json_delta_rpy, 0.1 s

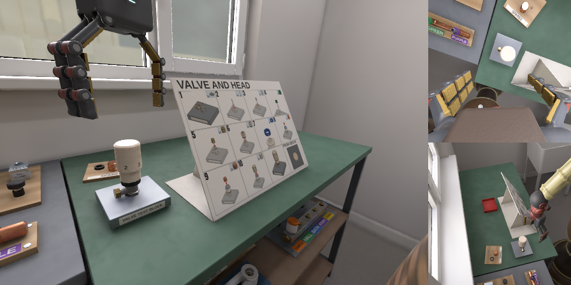R 508 -174 991, -1 0 -100, 0 -100 0, 130. Base. Camera 241 48 1046, 42 -85 -31, -89 -45 4

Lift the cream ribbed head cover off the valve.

{"arm": {"position": {"x": 11.8, "y": -8.8, "z": -0.8}, "grip": 0.68}}
